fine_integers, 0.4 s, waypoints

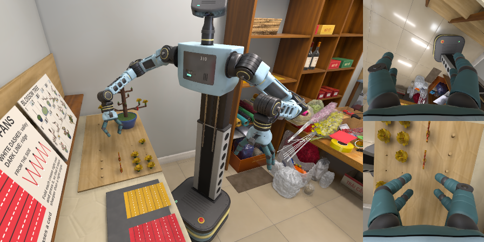R 431 -362 158, 12 35 -93, 94 -34 -1, 44, tips 19 -30 131, 19 30 131, -19 30 131, -19 -30 131. L 260 397 286, 0 0 -100, 0 -100 0, 112, tips 19 66 131, 19 -66 131, -19 -66 131, -19 66 131. Base. Camera 897 556 751, -68 -57 -47, -65 76 2
43074,-36191,15822,-23569,-16585,-4509,4414,1880,-3050,13095,1857,2984,13125,-1857,3015,13091,-1857,-3047,13079,26018,39687,28618,31411,-2,-34,11170,1857,6609,13105,1857,-6614,13101,-1857,-6613,13101,-1857,6611,13102,0,0,0

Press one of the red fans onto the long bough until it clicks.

45458,-30293,8795,-24362,-14714,-5830,4465,1886,-3060,13108,1857,3011,13129,-1857,3045,13095,-1857,-3042,13085,26012,39723,28596,31407,-1,-41,11170,1857,6609,13105,1857,-6614,13101,-1857,-6613,13101,-1857,6611,13102,-10,-13,-1
